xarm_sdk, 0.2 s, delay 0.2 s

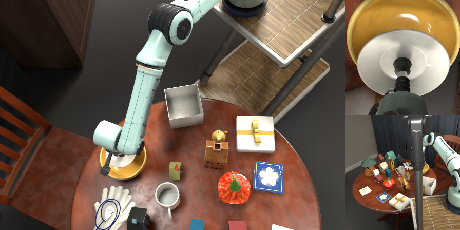R 985 52 99, -1 0 -100, 69 -72 -1, 0. Camera 1031 474 1264, -22 -32 -92, -74 67 -6
arm.set_servo_cartesian([984.8, 52.4, 98.9, -179.6, 0.2, 44.0])
arm.set_gripper_position(0)

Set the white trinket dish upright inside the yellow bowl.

arm.set_servo_cartesian([986.6, 52.2, 67.7, -179.6, 0.2, 44.0])
